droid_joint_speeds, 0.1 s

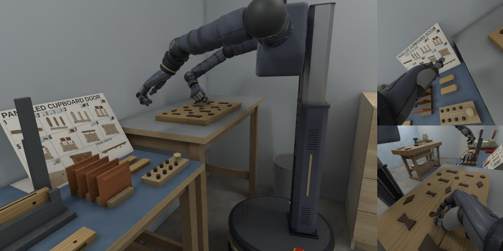R joints 80 43 -111 78 144 -74 -60, 414 -178 886, -64 3 -76, 2 100 1, 6, tips 15 31 124, 16 60 125, 6 44 67, -10 41 61, -21 40 55. L joints 61 89 -72 122 58 -52 44, 467 385 973, 0 0 -100, -100 0 0, 0, tips 64 -96 80, 23 -81 105, 5 -84 111, -13 -78 106, -32 -69 91. Torso joints 723. Base. Camera 92 1173 1133, 30 -91 -27, -95 -30 -5

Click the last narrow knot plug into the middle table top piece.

[0.02, 0.02, 0.01, 0.05, -0.01, 0.01, 0.03, 1.00, 0.000, 0.000, 0.000, 0.000, 0.000, 0.000, 0.000, 0.000, 0.000, 0.000, 0.000, 0.000, 0.000, 0.000, 0.000, 0.00, 0.00, 0.00, 0.00, 0.00, 0.00, 0.00, 1.00, 0.000, 0.000, 0.000, 0.000, 0.000, 0.000, 0.000, 0.000, 0.000, 0.000, 0.000, 0.000, 0.000, 0.000, 0.000, 0.000, 0.000, 0.000, 0.00]
